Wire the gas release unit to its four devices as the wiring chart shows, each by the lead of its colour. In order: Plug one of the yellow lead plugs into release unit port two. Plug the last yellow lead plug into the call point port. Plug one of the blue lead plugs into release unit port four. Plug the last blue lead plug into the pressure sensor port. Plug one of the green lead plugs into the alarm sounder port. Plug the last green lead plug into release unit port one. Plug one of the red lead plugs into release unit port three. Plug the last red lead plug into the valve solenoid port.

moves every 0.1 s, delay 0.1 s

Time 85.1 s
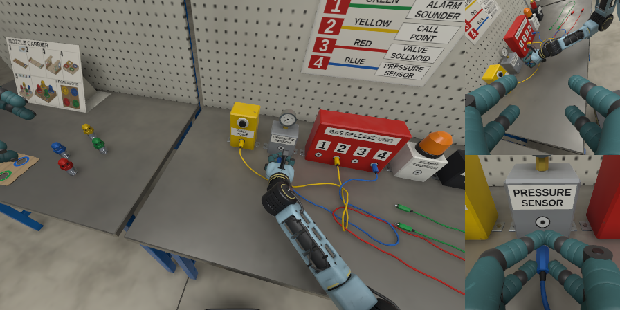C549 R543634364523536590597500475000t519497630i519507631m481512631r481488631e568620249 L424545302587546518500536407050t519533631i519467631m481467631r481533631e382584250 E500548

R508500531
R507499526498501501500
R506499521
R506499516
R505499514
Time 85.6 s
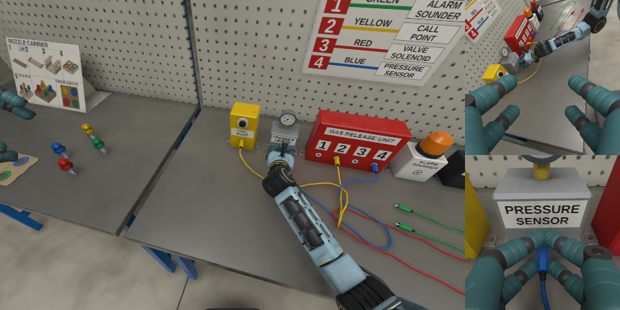C549 R546634375525540588596500473000t519497630i519507631m481512631r481488631e565618257 L424545302587546518500536407050t519533631i519467631m481467631r481533631e382584250 E500548

R505500513
hold
R504500508501500500500
R503500507502500499500
R504500508503500499500
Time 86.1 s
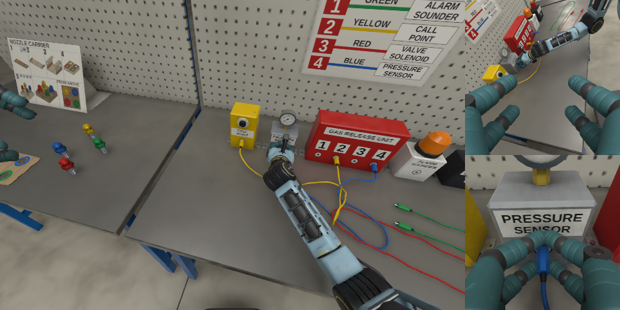C548 R546634378525540588596500473000t519497630i519507631m481513631r481488630e565617261 L424545302587546518500536407050t519533631i519467631m481467631r481533631e382584251 E500548

hold
Rr500532480
hold
R504501508502500500500
hold
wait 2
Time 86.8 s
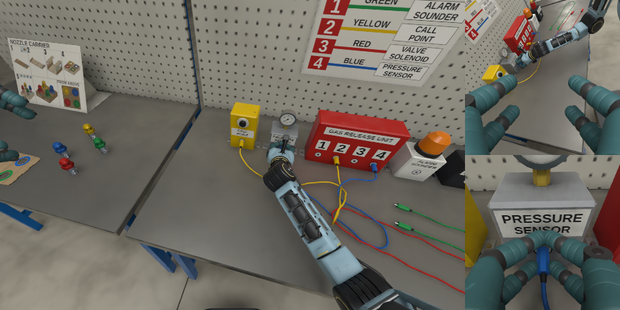C548 R547634378525539589596500473000t519497630i519507631m481513631r481488630e565618261 L424545302587546518500537407050t519533631i519467631m481467631r481533631e382584252 E500548

R501501499
R501501496
hold
R501500497
hold
hold
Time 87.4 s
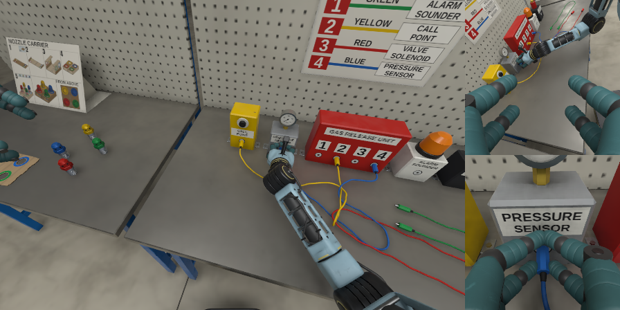C549 R546634376525538589596500473000t519497630i519507631m481513631r481488630e565618258 L424545302587546518500536407050t519533631i519467631m481467631r481533631e382584250 E500548

hold
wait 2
R501500499t500517489i500474482m500471483r500528483
Rt500498497i500494494m500490494r500509494
R501499499t500479501i500519500m500514500r500485500
R500497498t500474502i500529501m500523501r500477501
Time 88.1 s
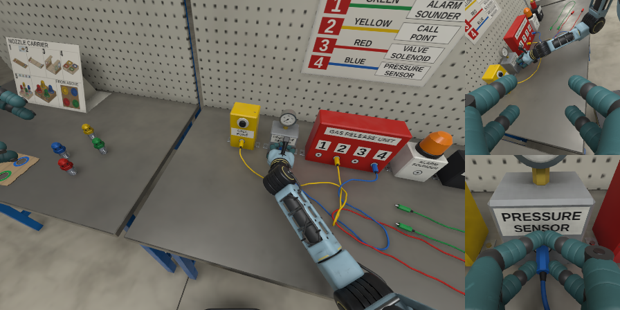C549 R546634376525538589596500473000t519495629i519507629m481513630r481487630e565618258 L424545302587546518500536407050t519533631i519467631m481467631r481533631e382584250 E500548

R500491494499498500500t500475502m500526500r500474500
R500485490498496500500t500483500m500517500r500483500
R503478484495493501500m500506500r500493500
R507473479492489501500r500499500
R515476475489485500500r500501500e542495491
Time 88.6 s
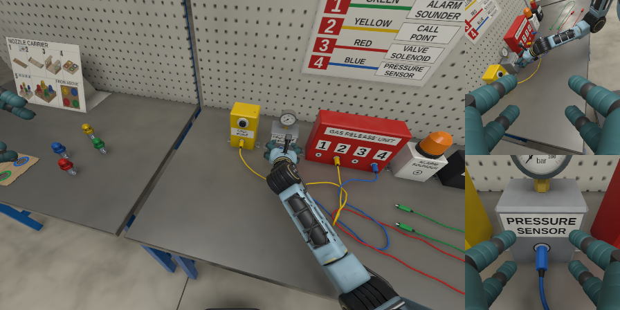C549 R547629372519542589598500479054t519465631i519535631m481536631r481463631e569618255 L424545302587546518500536407050t519533631i519467631m481467631r481533631e382584250 E500548

R522482474487482499500r500501500
R529489474486480499500
R532494475486479499500
R534497475487478499500
R536498475487478499500
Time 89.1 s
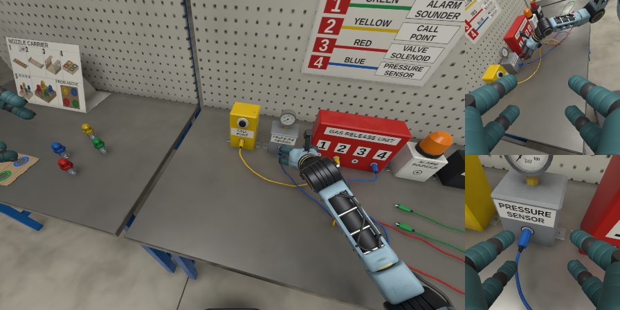C549 R556625362498557582600497505055t519465631i519535631m481536631r481464631e590613251 L424545302587546518500536407050t519533631i519467631m481467631r481533631e382584250 E500548

R538499474489477499500
R539499474491476500500e558458481
R540500474493475501500
R540499474496475502500
R541499474498476502500
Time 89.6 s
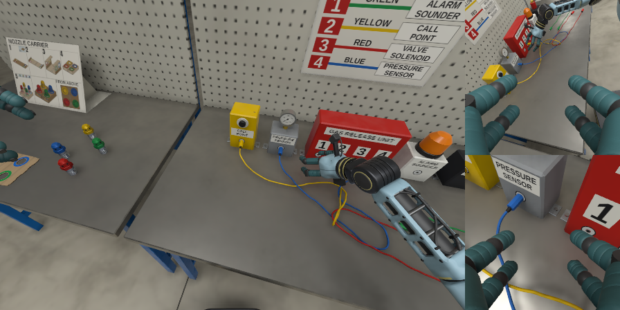C549 R570626352473566570593499537055t519465631i519536631m481536631r481464631e611598242 L424545302587546518500536407050t519533631i519467631m481467631r481533631e382584250 E500548

R541499474500476503500
R541498476501476503500
R541498477502476504500
R540498477504476505500
R539499477505476505500
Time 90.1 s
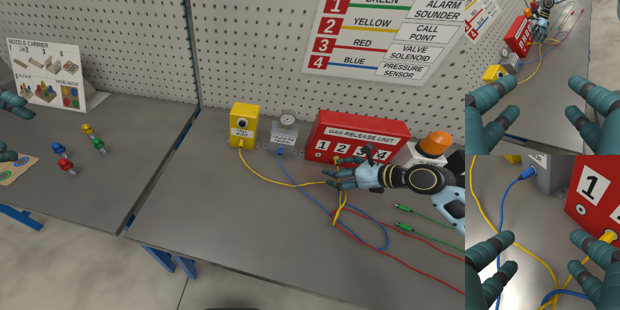C549 R583626343452565559578501562055t519465631i519536631m481536631r481464631e620587235 L424545302587546518500536407050t519533631i519467631m481467631r481533631e382584250 E500548

R538500477506476506500
R537500477506477506500
R533500479506479506500
R528499482505482505500
R521499486504486504500
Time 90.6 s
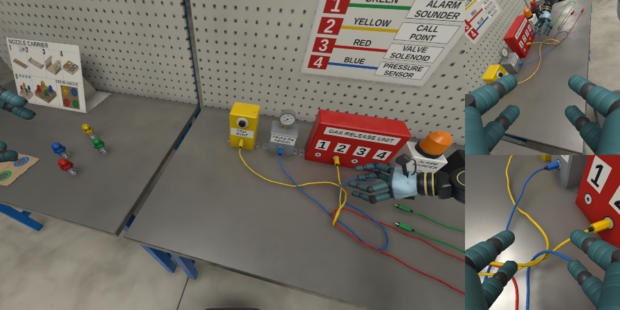C549 R597626334431557545556501583055t519465631i519536631m481536631r481464631e618589234 L424545302587546518500536407050t519533631i519467631m481467631r481533631e381584250 E500548

R515499490503490503500
R509500493502494502500
R505499496
hold
hold
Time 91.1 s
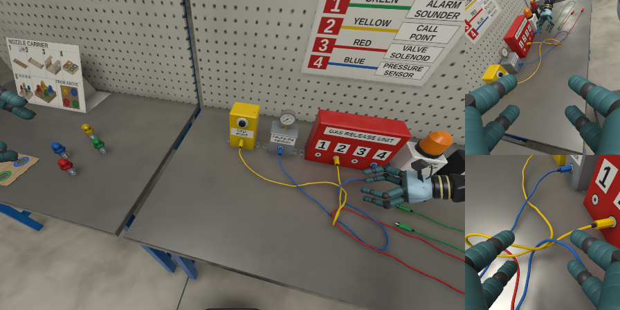C549 R602626331425553539546500589055t519465631i519536631m481536631r481464631e618589237 L424545302587546518500536407050t519533631i519467631m481467631r481533631e381584250 E500548

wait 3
R499500499
hold
hold
B499496500
B496486500
B493472500
B490459501
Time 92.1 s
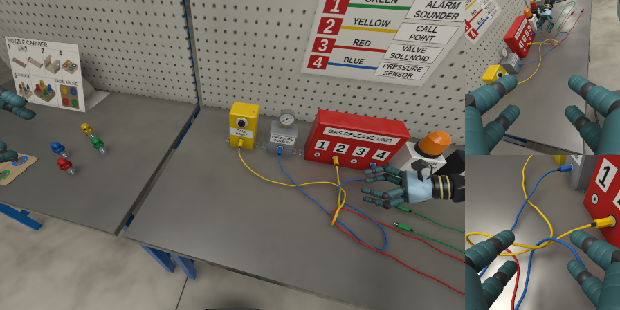C549 R602625331425553539546500589055t519465631i519536631m481536631r481464631e620589237 L424546302587546518500536407050t519533631i519467631m481467631r481533631e383584250 E500548

B488451501
B487447501
B487449501
B488456501
B491467500
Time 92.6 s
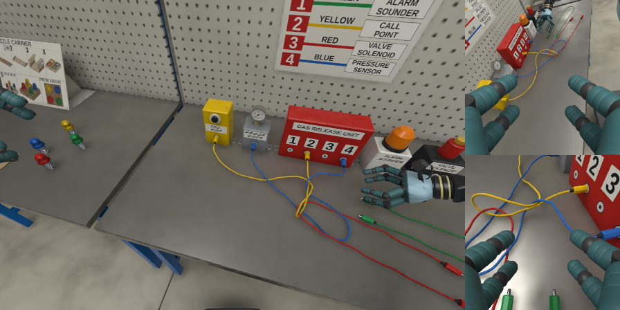C548 R601626331424553539546500589055t519465631i519536631m481536631r481464631e617589238 L424545302587547518500536407050t519533631i519467631m481467631r481533631e380584250 E500548

B495480500
hold
hold
hold
hold
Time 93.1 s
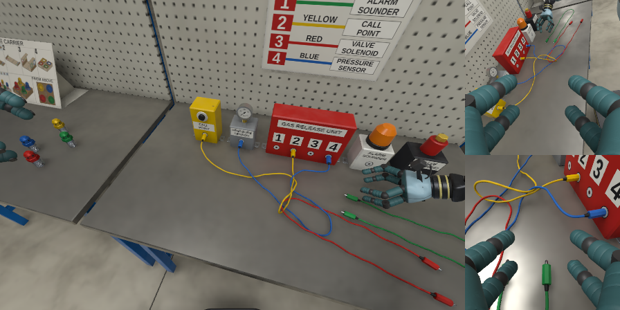C549 R601626331425553539546500589055t519465631i519536631m481536631r481464631e617589238 L423545302587546518500536407050t519533631i519467631m481467631r481533631e381584250 E500548

hold
hold
hold
hold
hold
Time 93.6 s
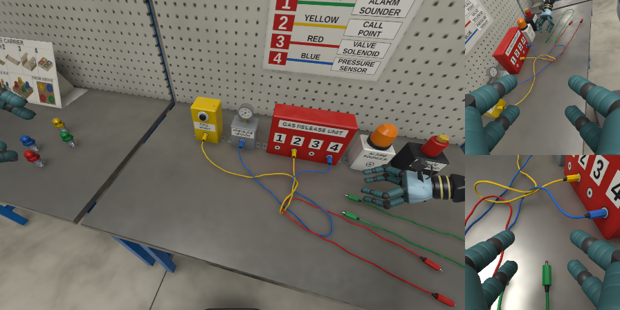C549 R602626331425553539546500589055t519465631i519536631m481536631r481464631e618589238 L424545302587546518500536407050t519533631i519467631m481467631r481533631e381584250 E500548

hold
hold
R503510500503500505500t500505500i500495500m500495500r500505500
R505521501505501510500
R506532501507501514500t500505500i500495500m500495500r500505500
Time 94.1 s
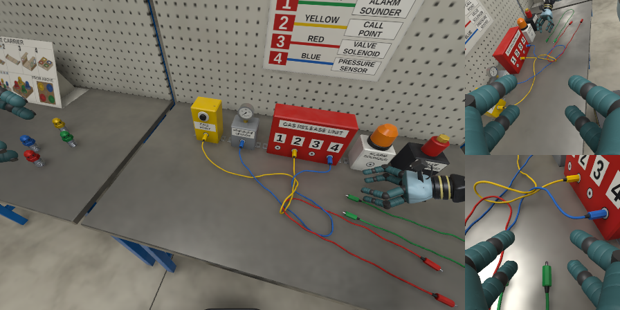C549 R602626331424552539546500589054t519465631i519535631m481535631r481465631e618590238 L424545302587546518500536407050t519533631i519467631m481467631r481533631e381584250 E500548

R505536501507501514500t500505500i500495500m500495500r500505500
R502536501505501510500t500505500i500495500m500495500r500505500
R500532500t500505500i500495500m500495500r500505500
R499525499t500505500i500495500m500495500r500505500
R499517499t500504500i500495500m500494500r500505500
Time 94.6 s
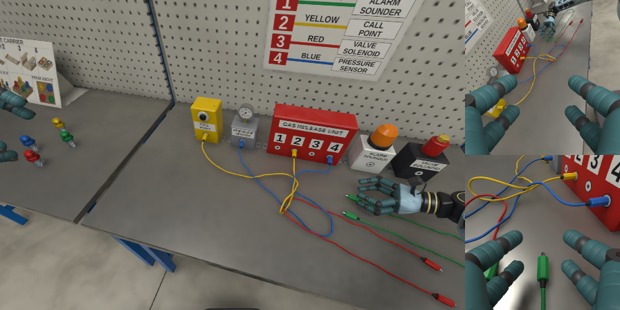C549 R604639332417536543547500588038t519473631i519528631m481528631r481472631e611598245 L424545302587546518500536407050t519533631i519467631m481467631r481533631e381584250 E500548

Rt500504500i500495500m500494500r500505500
R500504499t500504500i500495500m500494500r500505500
Rt500504500i500495500m500494500r500505500
Rt500504500i500495500m500494500r500505500
Rt500504500i500495500m500494500r500505500
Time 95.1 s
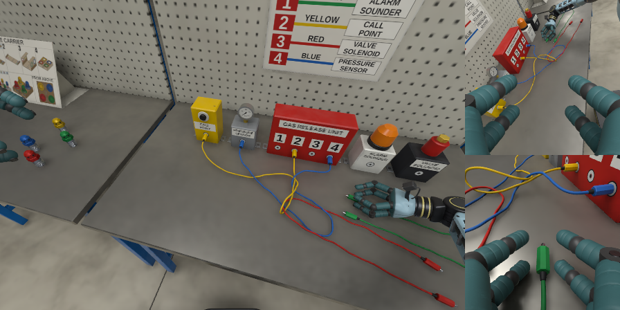C549 R604643332417536544547500588025t519480631i519521631m481520631r481479631e609599247 L424545302587546518500536407050t519533631i519467631m481467631r481533631e381584250 E500548

Rt500504500i500495500m500494500r500505500
Rt500504500i500495500m500494500r500505500
Rt500504500i500495500m500494499r500505500
Rt500504500i500495500m500494499r500505500
Rt500504500i500495500m500499499r500499500
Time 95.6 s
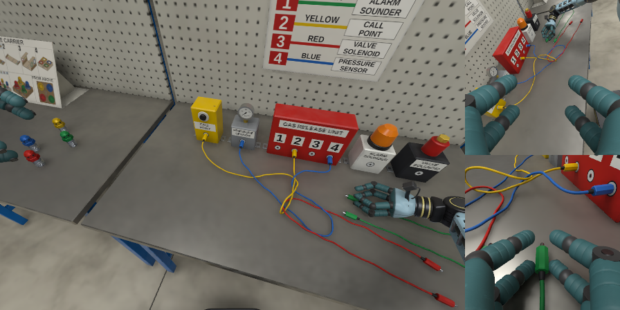C549 R604643332418536544547500588011t519486631i519513631m481514632r481485631e609599247 L424545302587546518500536407050t519533631i519467631m481467631r481533631e382584250 E500548

Rt500504500i500495500
Rt500504500i500495500r500499499
Rt500504500i500495500
Rt500504500i500495500r500501500
Rt500504500r500501500
